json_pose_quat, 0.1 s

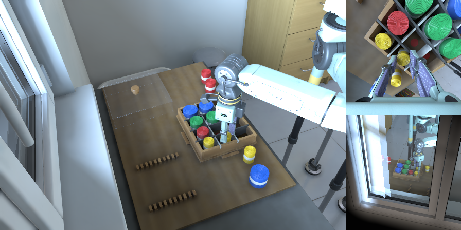R 610 16 79, 0 0 -100, -74 -67 0, 31. Base. Camera 950 540 781, -22 -68 -70, -93 37 -7
{"arm": {"position": [0.610, 0.016, 0.079], "rotation": [0.001, 0.915, -0.404, 0.000], "gripper": 0.031}, "base": [0.000, 0.000, 0.000]}

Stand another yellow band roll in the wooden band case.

{"arm": {"rotation": [0.001, 0.915, -0.404, 0.001], "gripper": 0.041}}
